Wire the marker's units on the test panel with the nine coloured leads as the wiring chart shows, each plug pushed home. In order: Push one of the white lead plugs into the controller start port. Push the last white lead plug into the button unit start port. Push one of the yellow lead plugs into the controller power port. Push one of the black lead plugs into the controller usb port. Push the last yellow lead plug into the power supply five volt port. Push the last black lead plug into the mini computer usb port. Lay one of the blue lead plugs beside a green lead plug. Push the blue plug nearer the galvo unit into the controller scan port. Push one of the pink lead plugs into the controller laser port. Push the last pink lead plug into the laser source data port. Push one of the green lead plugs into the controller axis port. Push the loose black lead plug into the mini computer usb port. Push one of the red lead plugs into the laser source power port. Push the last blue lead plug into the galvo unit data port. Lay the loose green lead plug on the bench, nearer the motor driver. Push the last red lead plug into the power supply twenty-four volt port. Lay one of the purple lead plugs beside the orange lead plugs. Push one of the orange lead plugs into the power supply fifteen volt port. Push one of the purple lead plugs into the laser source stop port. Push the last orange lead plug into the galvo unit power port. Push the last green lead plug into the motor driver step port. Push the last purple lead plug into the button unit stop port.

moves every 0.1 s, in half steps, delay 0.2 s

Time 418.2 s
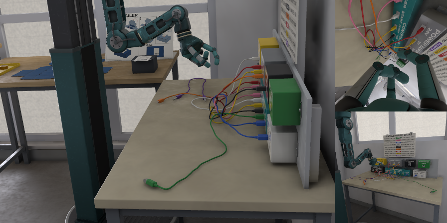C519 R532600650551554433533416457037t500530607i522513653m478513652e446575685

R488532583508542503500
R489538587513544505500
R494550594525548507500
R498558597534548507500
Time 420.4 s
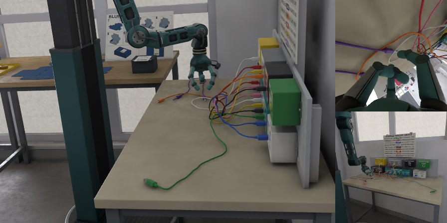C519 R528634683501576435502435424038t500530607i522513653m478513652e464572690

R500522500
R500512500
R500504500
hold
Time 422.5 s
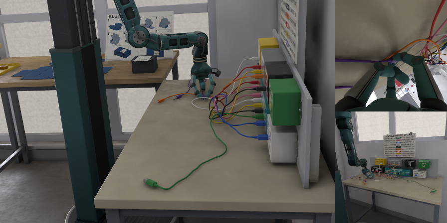C519 R528639682502577436502436423021t500530605i512507649m488507650e464572690

R499492518
R499484539500498500500
R504476566499488498500
R508472579498474501500
R511464578498458501500
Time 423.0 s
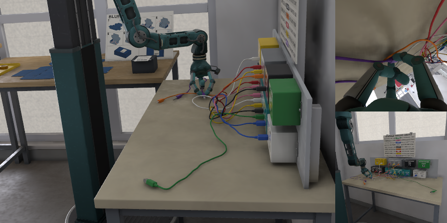C519 R528636690504577436505436424021t500529605i512507649m488507650e464572692

R517460565500444500500
R523464553500440500500
R529470548501440502500
R544480542500438500500
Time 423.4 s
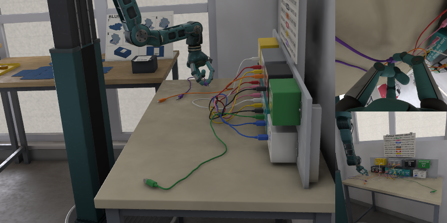C519 R532629704527576441532435431021t500530605i512507649m488507650e463572695

R556492535500438500500
R565502529498440501500
R571504529499440498500
R570506527499438498500
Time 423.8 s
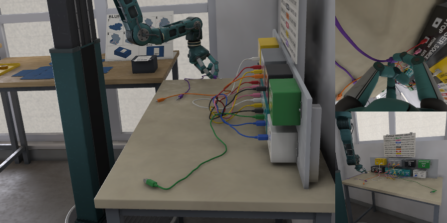C519 R543626713550576458559435452021t500530605i512507649m488507650e467571697

R572506526499440498500
R581514518499450498500
R586522509500462500500
R574524501500478500500
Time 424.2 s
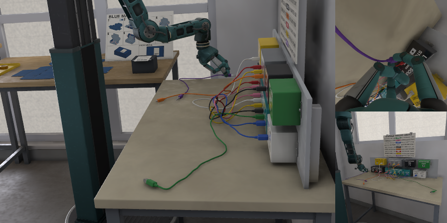C519 R559628719563575482572434480021t500529605i512507649m488507650e476568699

R551520498
R529514496
R514506496
hold
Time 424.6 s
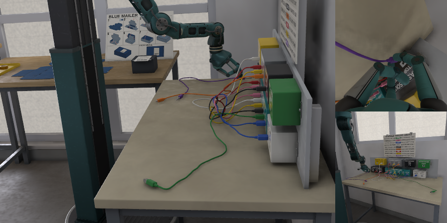C519 R572633719565575488574434487021t500530605i512507649m488507650e487562701

hold
R500500500
hold
hold
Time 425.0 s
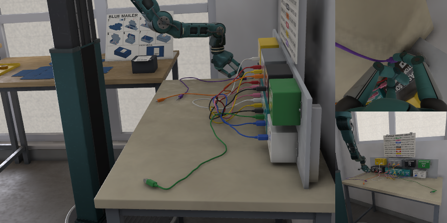C519 R572633719565575488574434487021t500530605i512507649m488507650e488561701

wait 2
R501498497500498500500
R501498493
R502498490
R502496490
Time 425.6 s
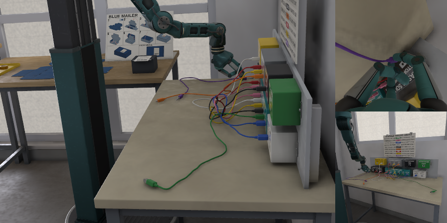C519 R572633719565575488574434487021t500530605i512507649m488507650e488561701

R502496490
R502496490500498500500
R503496492
R505496491
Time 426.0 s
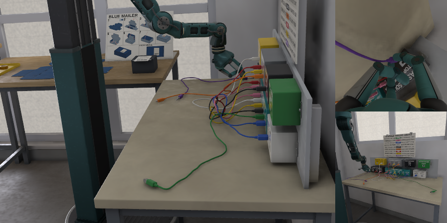C519 R573632717565575489574434487021t500530605i512507649m488507650e488562700

R502498490
R502496490
R502496490500498500500
R503496492
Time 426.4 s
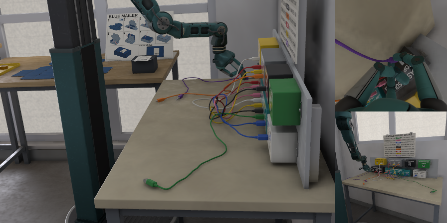C519 R573631715565575489574434488021t500529605i512507649m488507650e488562699

R505498491
R508500494
R509500496
R509500496
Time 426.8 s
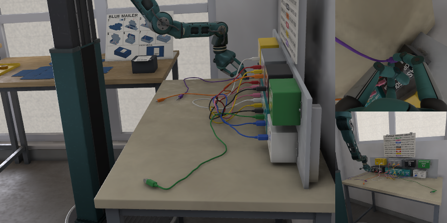C519 R574631713565575490574434489021t500530605i512507649m488507650e488561698

R510500498
R510500498
R510500498
R511500500
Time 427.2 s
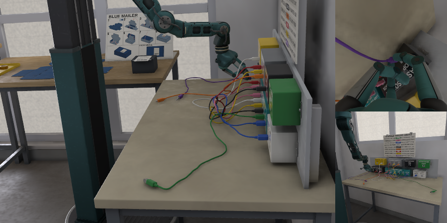C519 R576631712565575490574434489021t500529605i512507649m488507650e491560698

R511500500
R513498499
R514498498
R516498497
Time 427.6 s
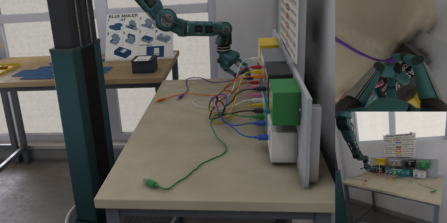C519 R578631712565575490574434489021t500530605i512507649m488507649e492559699

R518498497
R518500497
R517500499
R519498498
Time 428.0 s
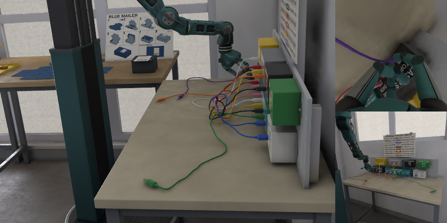C519 R580631712565575490575434489021t500530605i512507649m488507649e495556699

R523498497
R527498497
R530498498
R504504500500500500500
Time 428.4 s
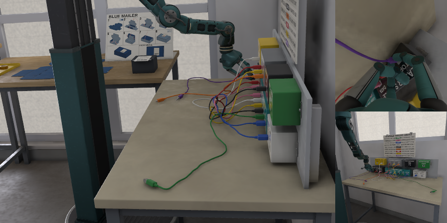C519 R581631712564576490575435489021t500529605i511507649m488507649e498555699

Rt500500501
hold
hold
hold
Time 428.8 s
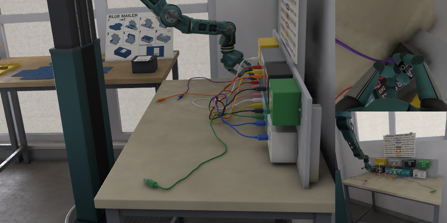C519 R582631712565576489575435489021t500530605i511507649m488507649e497555699

hold
R496504500
R492504501
hold
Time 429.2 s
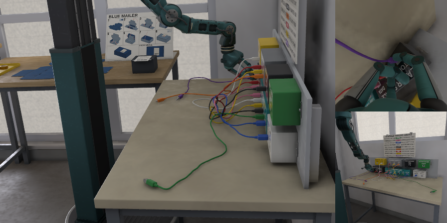C519 R582631712565576489575434489021t500529606i511507649m488507649e497555699

hold
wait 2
R494504502
R497504499
R501504497
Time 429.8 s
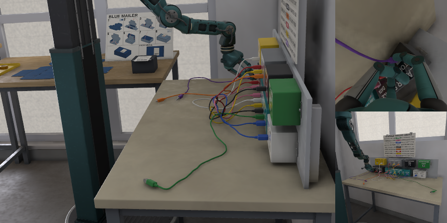C519 R582631712565575489574434489021t500530606i511507649m488507649e497555699

R504504498
R506504499
R510504498
R514504496
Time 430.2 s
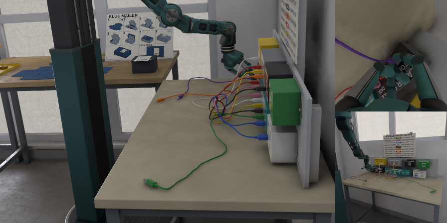C519 R582631712564576489575435489021t500529606i511507649m488507649e498554700

R516504496
R518504497
R523504497
R524502496
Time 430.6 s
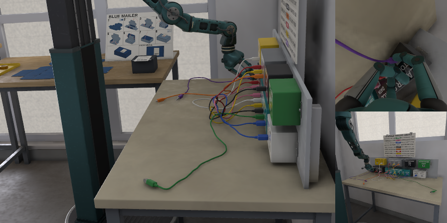C519 R582631711564576489575435489021t500530606i511507649m488507649e500552700

R504504500500500500500t500500501
R500504500
hold
hold
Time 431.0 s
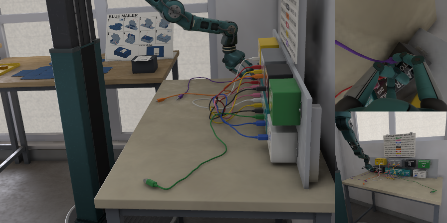C519 R583631711564576489575435489021t500530606i511507649m488507649e500553700

hold
hold
R499504498
R497504499
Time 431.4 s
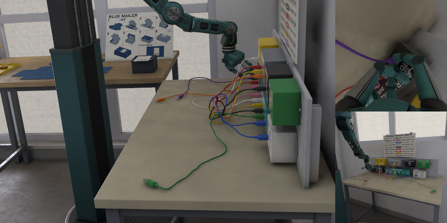C519 R583631711564576489575435489021t500530607i511507649m488507649e500553700

hold
hold
Ri499499497m501499497
Ri509505498m491505498
hold
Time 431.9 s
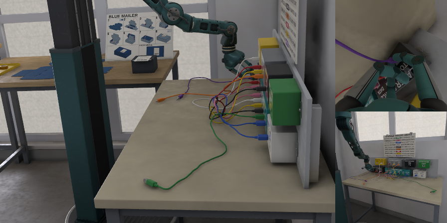C519 R583631711564576489575435489021t500530606i512507649m488507649e499553700

Ri509505498m491505498
Rt500500498i509505502m492505502
Ri504502504m497502504
Ri499500504m501499504
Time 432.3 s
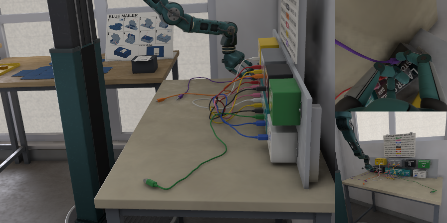C519 R583632711564576489575435489035t500530607i521512646m479512646e499553700

Ri498499503m502499503
Rt500500501i498499502m502499502
hold
Rt500500502
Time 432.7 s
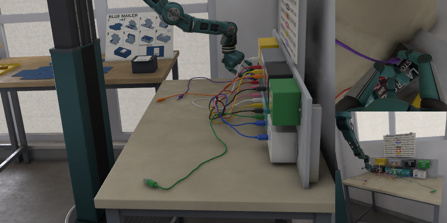C519 R583632711564576489575435489038t500530605i523513651m477513652e499553700

hold
R498498501
R492488501
R482478503
R461468506500504500500
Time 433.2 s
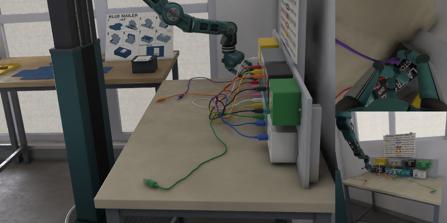C519 R582631711564576489575435489037t500530607i522513652m478513652e498554699

R437462505499512498500
R420470501501532497500
R416480497501552497500
R416488492498562496500
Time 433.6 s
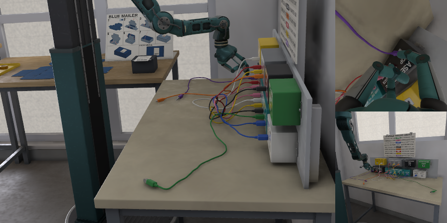C519 R573625712564576485574435484037t500530607i522513652m478513652e489561698

R420490491497564497500
R422492490499564498500
R422490490499564498500
R422490490497564499500
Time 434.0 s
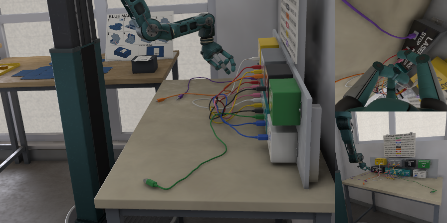C519 R553621709551574456556433451037t500530607i522513652m478513652e474568698

R424490489497564497500
R424492485497564499500
R422494481500564500500
R421496477500564500500
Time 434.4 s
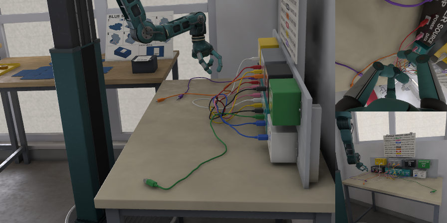C519 R536619706526573437528431433037t500530607i522513652m478513652e468570698

R418500472500564500500
R416504466503564501500
R416504462504564500500
R415506458504562500500
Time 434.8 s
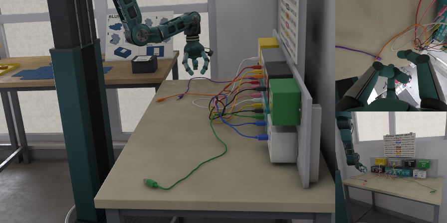C519 R518619700495574432494432427037t500530607i522513652m478513652e462572695

R413506459504562498500
R412506457502564499500
R417506457502562499500
R431506466502550499500
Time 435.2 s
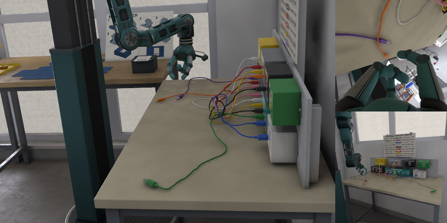C519 R499620691467576444461435435037t500530607i522513652m478513652e451574688

R449504476502536499500
R470502485500522500500
R483502490500512500500
R494500496
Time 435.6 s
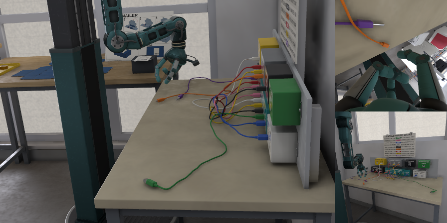C519 R487621686453577457444436448037t500530607i522513652m478513652e441575684

hold
hold
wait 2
R499516498500502500500
R498536494498504501500
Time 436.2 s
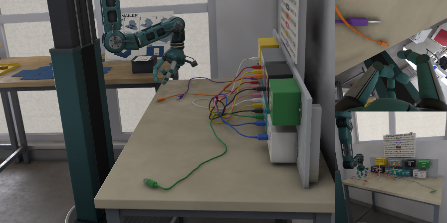C519 R486621685452577458443436449037t500530607i522513652m478513652e440574684

R494556492498506501500
R494568492500508500500
R497562493
R499546498
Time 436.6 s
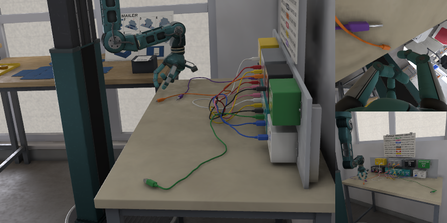C519 R485630684450576459441435451037t500530607i522513652m478513652e440574684

R500528500499500498500
R500516500
hold
hold
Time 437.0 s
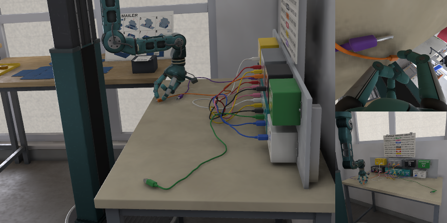C519 R485639683449576459440435453037t500530607i522513652m478513652e440574684

R500500500
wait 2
Ri489494500m511494500
Ri484491494m516491494
Ri483490493m517490493
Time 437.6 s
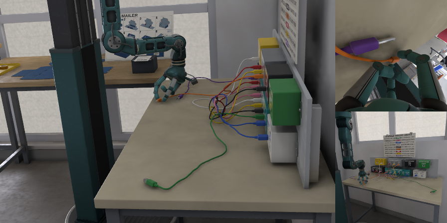C519 R485639683450576459440435453037t500530607i522513652m478512652e440574684

Ri482490489m518489489
Ri482490488m518490488
hold
hold
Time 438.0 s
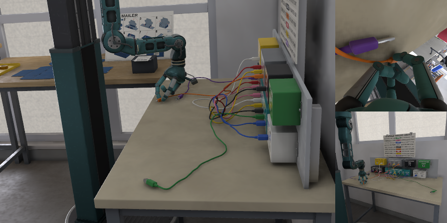C519 R485639683450576459440435453022t500530607i511507650m487507650e440574684

Rt500500498
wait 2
R500480500
R501458502500496500500
R507442506499482503500
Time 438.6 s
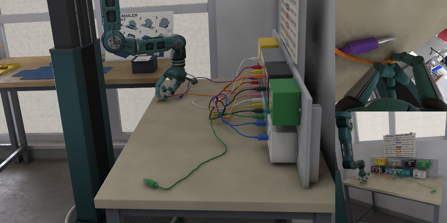C519 R485638683450576459440435453021t500530605i511506649m488507650e440574684

R513438510496464506500
R518448512492452508500
R519464514490448507500
R519470514490446507500
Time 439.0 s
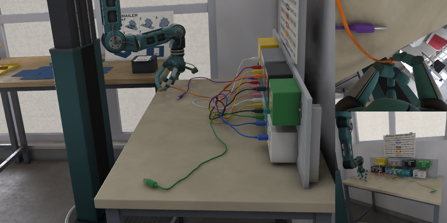C519 R488626685459574447454433442021t500530605i511506649m488507650e441575684

R518472512492446506500
R515472511491446504500
R515472511488446503500
R517472510488446503500
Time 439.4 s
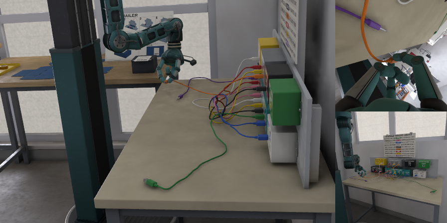C519 R492619687481568429481427434021t500530605i511506649m488507650e442575684

R517474508490448502500
R513478505492458501500
R508484503494472501500
R503492501497486499500
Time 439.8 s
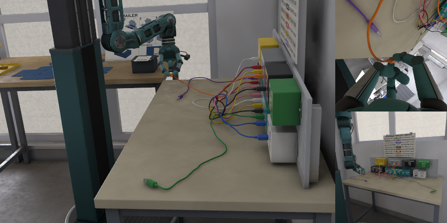C519 R496614689508563423506422438021t500530605i511506649m488507650e441574682

hold
hold
hold
hold
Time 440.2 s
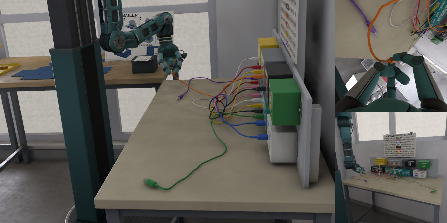C519 R497613689513562422510421439021t500530605i511506649m488507650e440574682

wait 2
B500500497
B501500490
B501500481
R502500499 B502500473
B502500465
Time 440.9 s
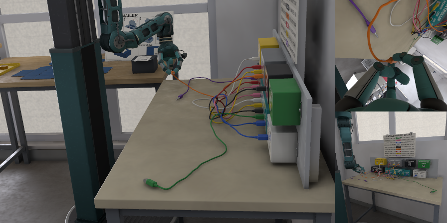C519 R497613688512562422508421439021t500530605i511506649m488507650e440574681

B503500458
B504500452
B504500446
B504500440
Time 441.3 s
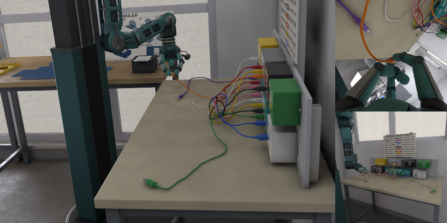C519 R497613679504562421502421438021t500530605i511506649m488507650e440574679

R499500498 B505500434
B506500429
B506500424
B506500421
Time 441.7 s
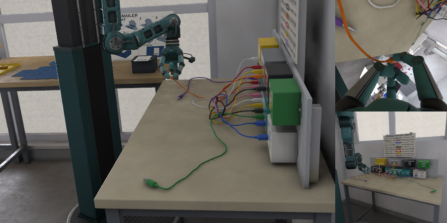C519 R495613666489562422491421439021t500530605i511506649m488507650e439574676

B506500418
B506499416
B506499414
B506499413
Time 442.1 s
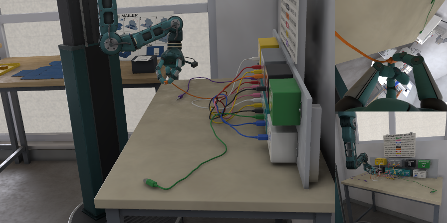C519 R490613649471562427477421443021t500530605i511506649m488507650e437574672

B507499413
B507499414
B507499415
B506499417
